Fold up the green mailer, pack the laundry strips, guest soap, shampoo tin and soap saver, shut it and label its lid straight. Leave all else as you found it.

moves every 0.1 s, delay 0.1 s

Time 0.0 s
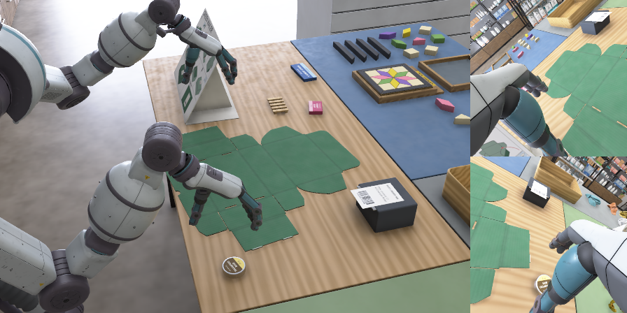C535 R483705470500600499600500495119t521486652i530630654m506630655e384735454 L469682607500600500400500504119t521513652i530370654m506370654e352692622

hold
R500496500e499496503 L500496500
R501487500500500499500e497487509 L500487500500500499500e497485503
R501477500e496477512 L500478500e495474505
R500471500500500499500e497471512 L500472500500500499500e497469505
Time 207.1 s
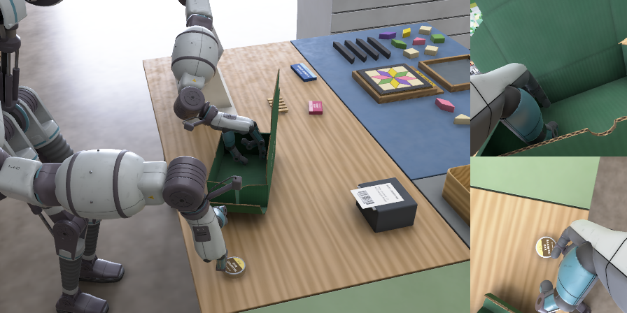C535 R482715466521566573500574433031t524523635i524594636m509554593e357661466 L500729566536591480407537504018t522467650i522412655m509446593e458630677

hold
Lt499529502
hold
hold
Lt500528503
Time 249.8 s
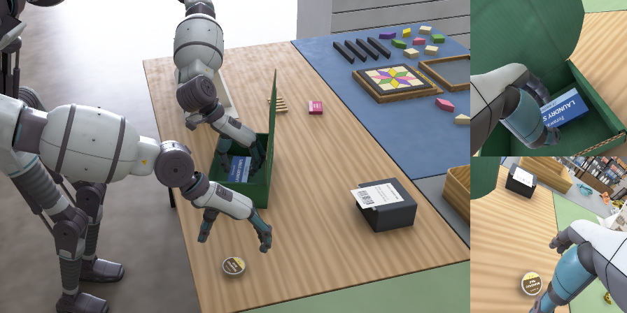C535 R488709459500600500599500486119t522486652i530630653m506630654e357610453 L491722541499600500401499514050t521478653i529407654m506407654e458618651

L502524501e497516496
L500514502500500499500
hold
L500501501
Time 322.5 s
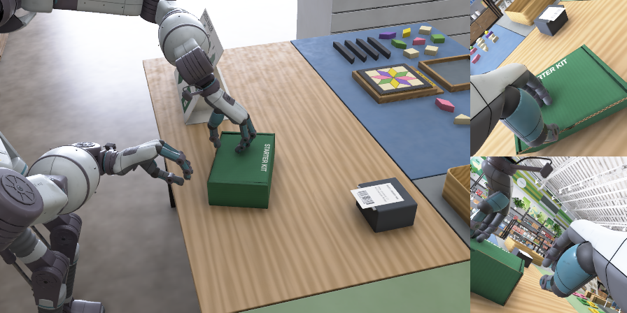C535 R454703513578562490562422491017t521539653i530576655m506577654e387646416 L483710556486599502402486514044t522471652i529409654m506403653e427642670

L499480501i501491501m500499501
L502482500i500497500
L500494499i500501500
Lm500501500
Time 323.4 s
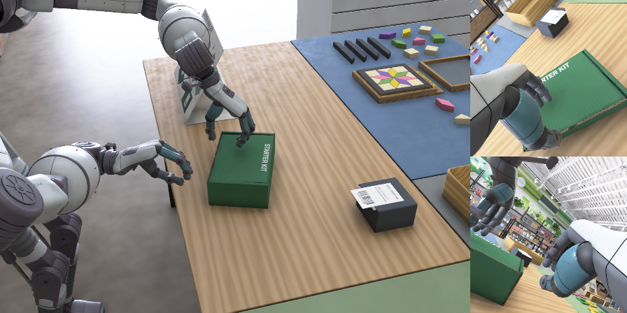C535 R454703514578562489562422491017t521539653i530576655m506577654e387646416 L482704557485599502402485514060t521482653i530401655m506402655e428639671

hold
hold
hold
R519499497500498500500t500497500i500503500m500502500 L504500502498507500500t500497500i500503500m500503500e498495507
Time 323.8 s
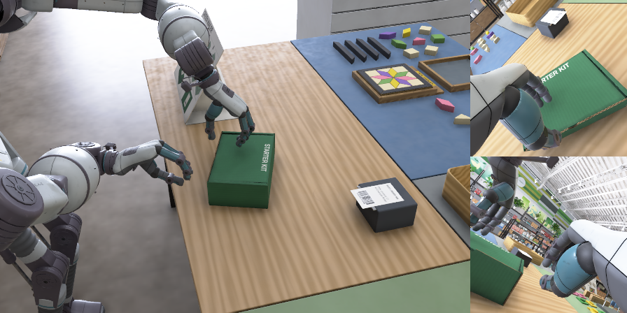C535 R454703513578562489562422491017t521539653i530576655m506577654e387646416 L482703557485599502402485514060t521482653i530401655m506402655e428639671

R538498492500496499500t500494500i500507500m500506500 L507498503496515501500t500494500i500506500m500506500
R546497490500495499500t500491500i500510500m500509500e502482495 L510496504495518501500t500491500i500509500m500509500
R546498490500494499500t500489500i500511500m500511500e503483496 L510498505495518500500t500489500i500511500m500511500
R546496490500494499500t500488500i500511500m500511500e503485497 L509497505494518500500t500490500i500511500m500511500
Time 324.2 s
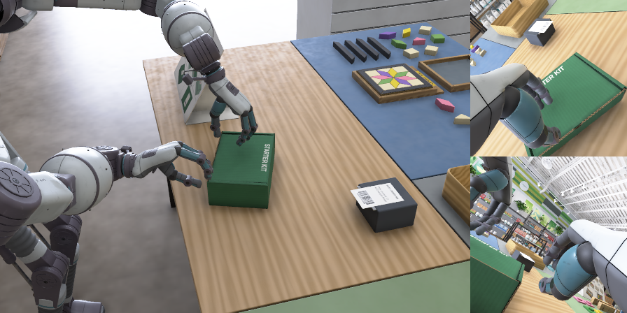C535 R470702511579561493561421495032t521532653i530584655m506584654e388642415 L485703558484599501407485535046t521475653i530409655m506409655e426637675

R545497489500495499500t500488500i500511500m500511500e504487499 L509498504494518501500t500491500i500505500m500505500
R545497489501495499500t500491500i500509500m500509500e506488500 L510497504494518501500t500498500i500505500m500504500
R546496490501495499500m500505500e507490502 L509497504495518500500t500498500
R546497490500495499500e508492503 L509499504495518500500
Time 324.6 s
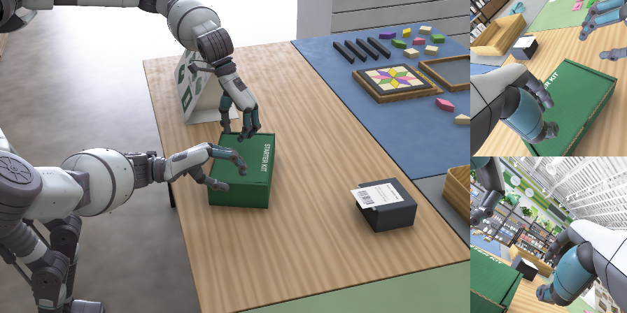C535 R489701507580560500560420499057t521519653i530597655m506597654e390636415 L489701559484599498420488559029t522467653i530418655m506418655e424636679

R546495490500495499500e509492504 L510497504494518501500t501491498i500506498m500504499
R545497490500495499500e510494505 L509498504494518501500t500499500i500501500m500501500
R546496490500495499500e512495507 L510497504495518500500t500497499i500502499m500501499
R546496490501495499500e513496508 L510497504495518500500t499503501i500497501m500499500
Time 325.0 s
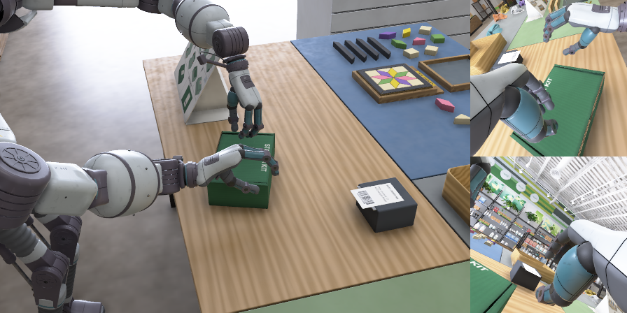C535 R509700504581559505559419504060t521518653i530598655m506598654e394633417 L492700561483598496440493580021t522463652i530421654m506420654e423636680

R546497490501494499500e514497509 L509498504495517501500m500499500
R546497490500495499500e515498511 L509498504495517501500
R546496490500495499500e516499513 L510497503495518501500
R546496490500495498500e517500514 L510498503496518501500
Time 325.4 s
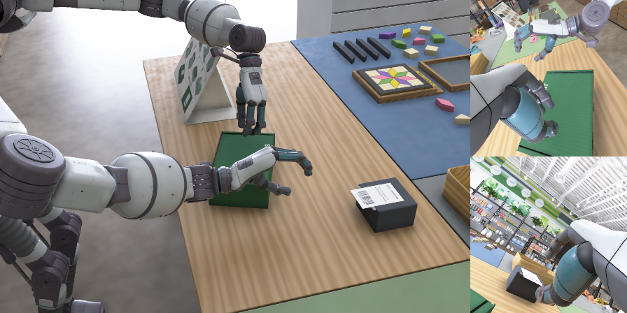C535 R529698500581558511557418508060t521518653i530598655m506598654e400632421 L496699562481598493463499593025t521465653i530419655m506420654e424639677

R546497489500495499500e518502516 L509498503496518500500
R546496490500495499500e519503518 L509498503495518500500
R543495491500496499500e519503519 L509497503496517501500
R526498494500498499500e512503512 L505500502498510501500
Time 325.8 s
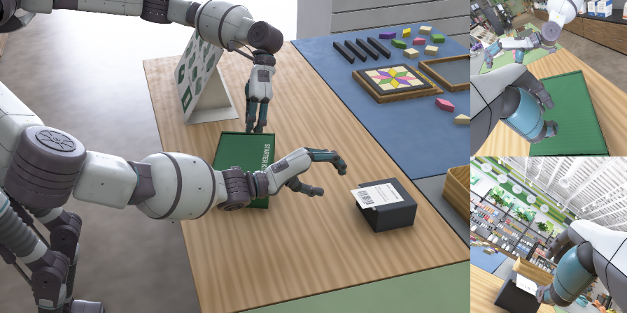C535 R549697497581556517555417512060t521518653i530598655m506598654e408632428 L500697564479597492489506599025t521465653i530419655m506420654e427642670

R509499498
hold
hold
hold
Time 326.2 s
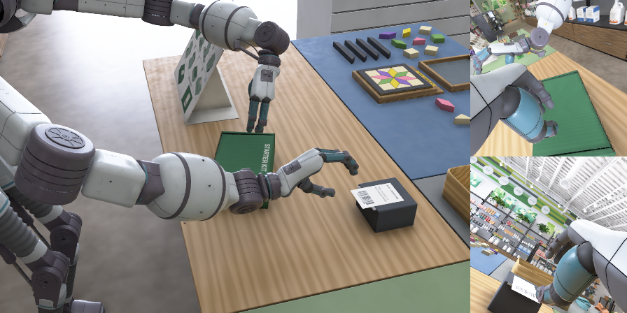C535 R553696496581556518554417513060t521518653i530598655m506598654e411633431 L501697564478597492495507600025t521465653i530419655m506420654e429643666

R507519503t500503500i500498500m500498500
R514535505t500507500i500494500m500495500e514521522
R516542507t500506500e517524528
R517535506500500500500t500504500i500494500m500495500e516522529
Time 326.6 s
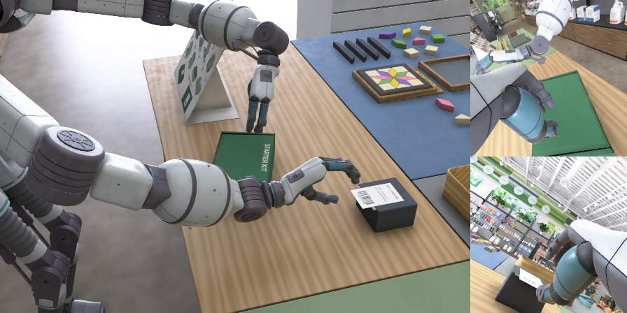C535 R556706497581556519555417513052t521522653i530595655m506595654e413638436 L501698564478597492495507600025t521465653i530419655m506420654e429643666

R518522506t500503500i500494500m500495500e514516526
R518509505t500503500i500494500m500495500
R519502504t500503500i500494500m500495500 L499500500500501500500
R519501504t500504500i500493500m500495500
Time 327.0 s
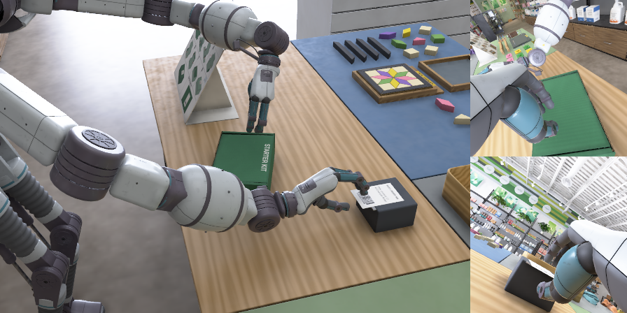C535 R564714500581556519555417513042t521526653i530587655m506589654e419645447 L501697564478597492495507600025t521465653i530419655m506420654e429643666

R513501502t500504500i500493500m500495500
Rt500504500i500493500m500495500
R500499500t500504500i500493500m500495500
Rt500504500i500493500m500495500
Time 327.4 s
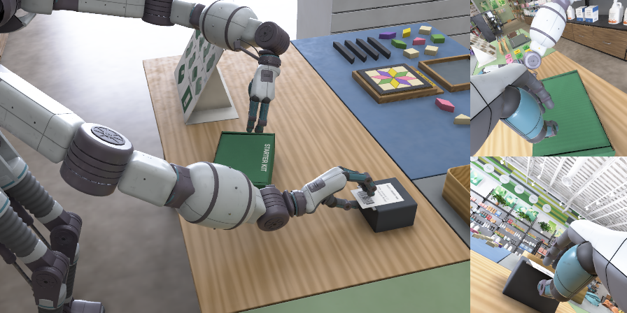C535 R569714501581556519555417513030t521530653i530579655m506583654e422646452 L501697564478597493496507600025t521465653i530419655m506420654e429643666

Rt500504500i500493499m500495500
Rt500505500i500493499m500495500
Rt500505500i500494500m500495500
Rt500505500i500495500m500495500
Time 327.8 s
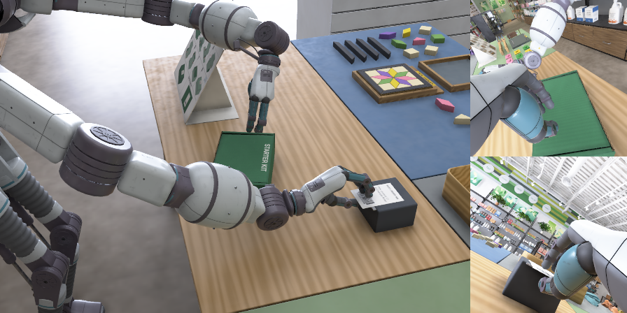C535 R569714501581556519555417513016t522536653i530570655m506576655e422646452 L501697564478597493496507600025t521465653i530419655m506420654e429643666

Rt500505500i500495500m500495500
Rt500505500m500495500
Rt500505500m500495500
Rt500505500i500499500m500495500
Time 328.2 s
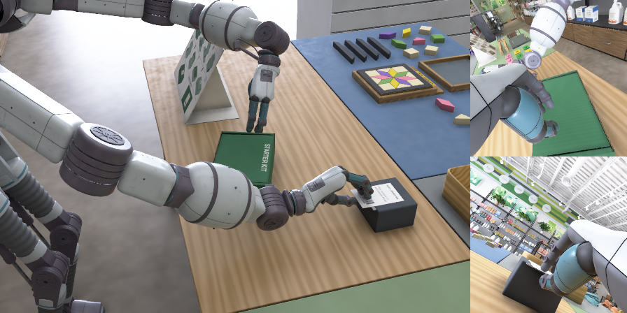C535 R569714501581556519555417513007t522541653i530566655m506570655e422646452 L501697564478597493496507600025t521465653i530419655m506420654e429643666

Rt500506500m500495500
Rt500506500
Rt500504498i499495498m500499499
Rt500508497i499492497m500498498
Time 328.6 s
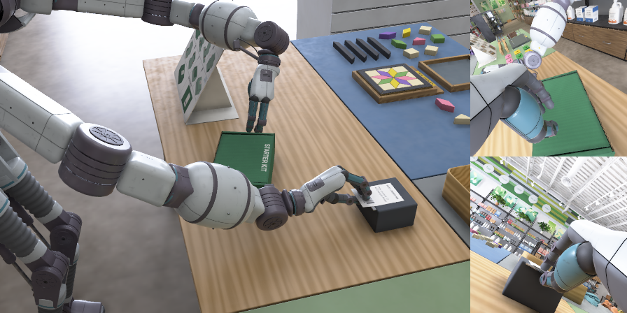C535 R568714501581556519555417513002t522544654i530567655m506567655e422646452 L501697564478597493496507600025t521465653i530419655m506420654e429643666

R501500500t501511496i499489496m500496497
R500488500
R500475500e499483488
R499467500e498478485
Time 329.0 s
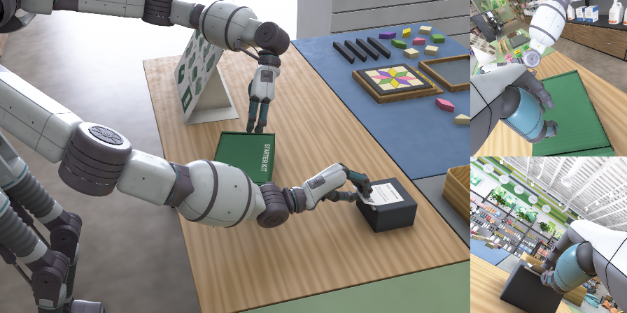C535 R569709501581556519555417513000t521547653i529563654m506565653e422643450 L501698564478597493496507600025t521465653i530419655m506420654e429643666

R499465499m500497499e496479485
R500467500e496482486
R497469500e495482486
R479482506500502500500e488487479
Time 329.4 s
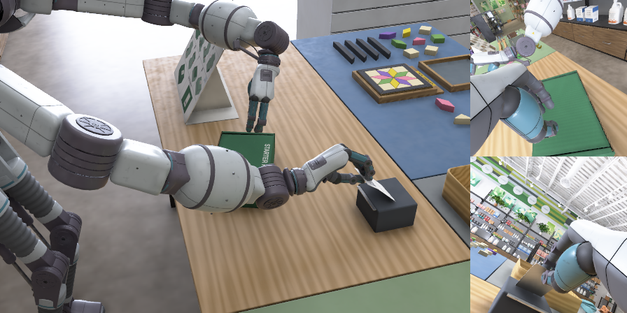C535 R568696501581556518555417513000t521547653i529563654m506565654e421637445 L501697564478597493496507600025t521465653i530419655m506420654e429643666

R461492511500504499500e482491475
R451502520500505500500e483497478
R454497525500506499500e487498485
R455498528500506500500e491500490
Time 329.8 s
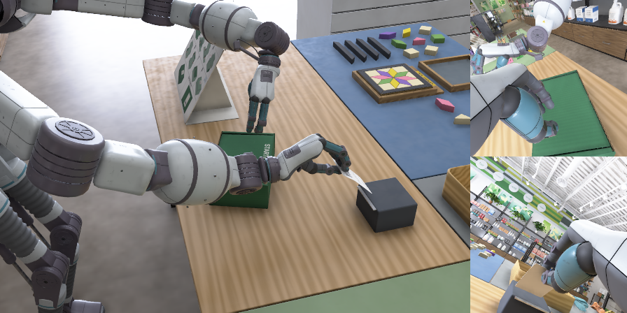C535 R552692507582555513555417509000t521547653i529563654m506565654e415632435 L501697564478597493496507600025t521465653i530419655m506420654e429643666

R456500529500506500500e493502493
R456501529500506500500e495504496
R456499528500506499500e497505499
R455499528500506499500e499507502 L500499500
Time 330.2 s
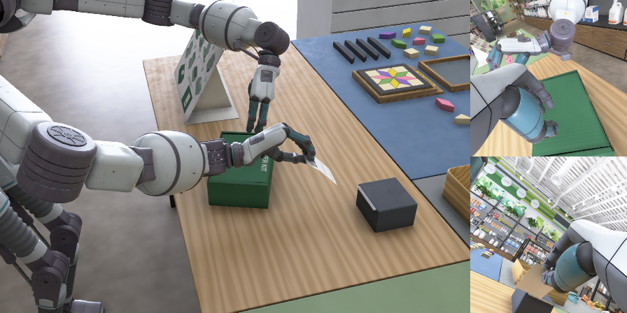C535 R533692518583555506555417504000t521547653i529563654m506565654e411633432 L501697564478597492496507600025t521465653i530419655m506420654e429643666

R454500529500505500500e501510504
R455500529500506500500e503512506
R456499529499506500500e505514510
R456499529499506500500e506515513
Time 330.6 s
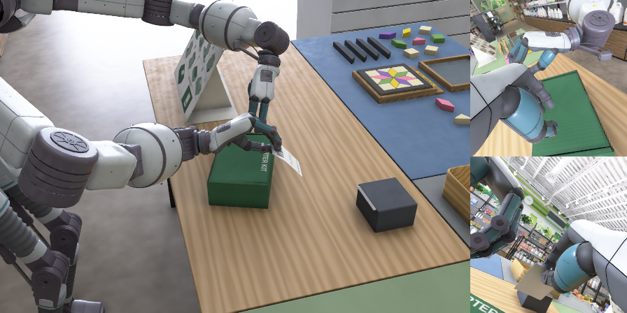C535 R512691529584555499555416499000t521547653i529563654m506565654e411636433 L501697564478597493496507600025t521465653i530419655m506420654e429643666

R456499529500506499500e508517517
R455500529500506499500e510520520
R457501529500506499500e511521522
R466506523500505499500e508521522
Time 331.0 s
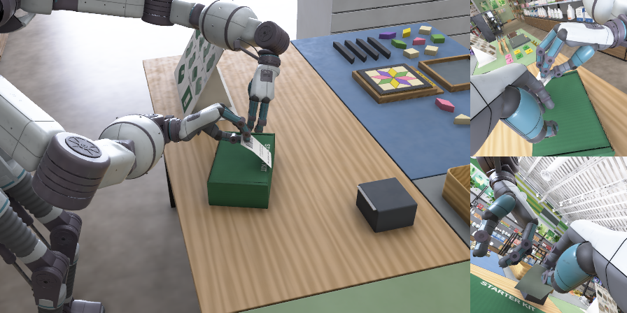C535 R493691541584554492554416495000t521547653i529563654m506565654e414643439 L501697564478597493496507600025t521465653i530419655m506420654e429643666

R477513516500504500500e505519518
R487521508e502517513
R495524503500501501500e500514508
R498522501500500503500e499510504
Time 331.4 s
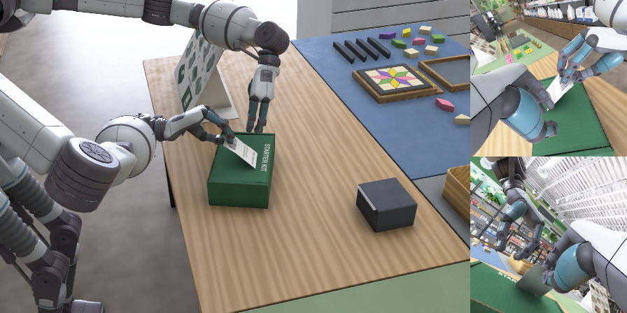C535 R484697546583555488554416492000t521547653i529563654m506565654e416651446 L501698564478597493496507600025t521465653i530419655m506420654e429643666

R498519500501500506500e498506501
R499514500502500511500e498499497
R501507500502500514500
R501502500501500510500
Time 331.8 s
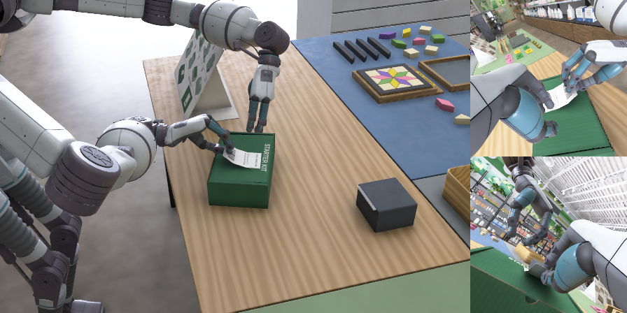C535 R484705546576564489563423491000t521547653i529563654m506565654e415654447 L501697564478597493496507600025t521465653i530419655m506420654e429643666

hold
R500499500501500501500
hold
hold
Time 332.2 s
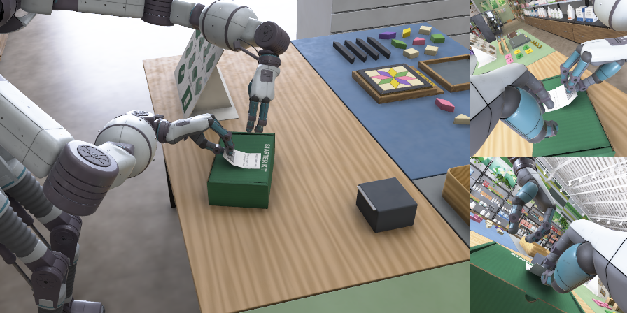C535 R484705546572569490568428490000t521547653i529563654m506565654e415652445 L501697564478597493496507600025t521465653i530419655m506420654e429643666

hold
hold
hold
hold
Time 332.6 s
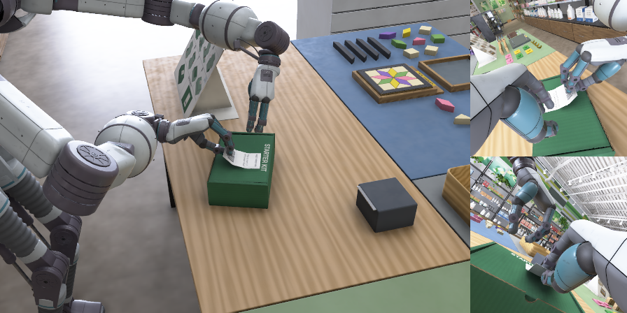C535 R484705546572569490568428490000t521547653i529563654m506565654e415652445 L501697564478597493496507600025t521465653i530419655m506420654e429643666

hold
R500501501501501505500 L499507482
R501502503502503510500 L498514464
R501503503502503511500 L498517455
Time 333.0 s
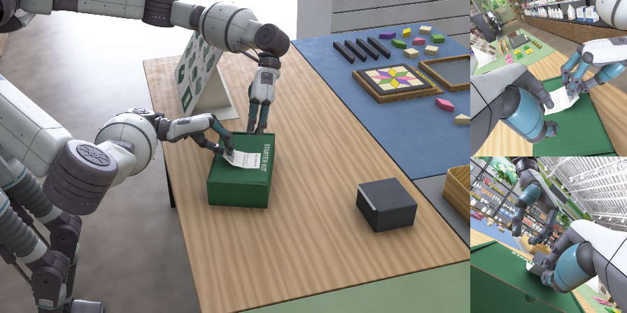C535 R483706547568572490572431489000t521547653i529563654m506565654e415652445 L501699559478597492496507600025t521465653i530419655m506420654e430644664

R501503502502503510500e505496504 L499516458e508506471
R501502502501502507500 L498517469e505505477
R500500502 L499517481500499499500
L500517492
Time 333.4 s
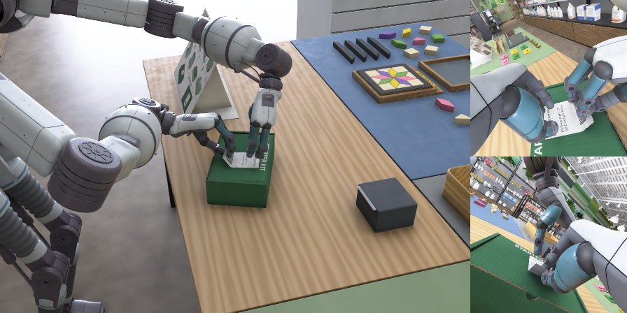C535 R484707547558580489579441485000t521547653i529563654m506565654e417651447 L501707544477597493496506600025t521465653i530419655m506419654e433647651

L499517498
L500511500
hold
Lm500499501
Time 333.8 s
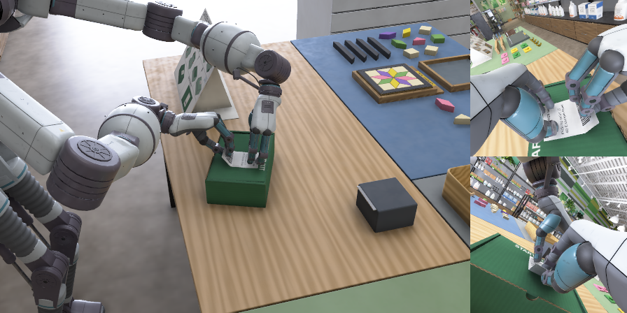C535 R483707548558580489579441485000t521547653i529563654m506565654e417651447 L501710542478597492495507600025t522465653i530419655m506420654e433649648

hold
hold
hold
R502498499 Lm499498502
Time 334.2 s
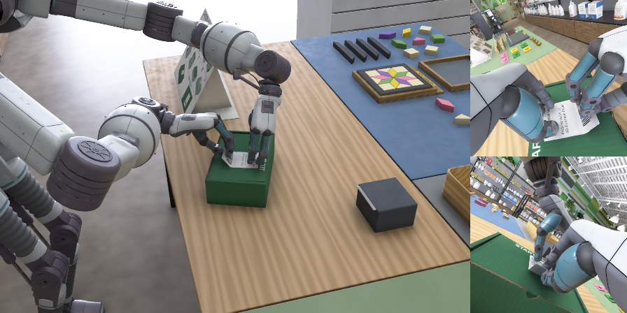C535 R483708548558580489579441485000t521547653i529563654m506565654e417651447 L501710542479597493495506600025t522465653i530419655m506420654e433649648

R503498499
Lt498500501
hold
hold
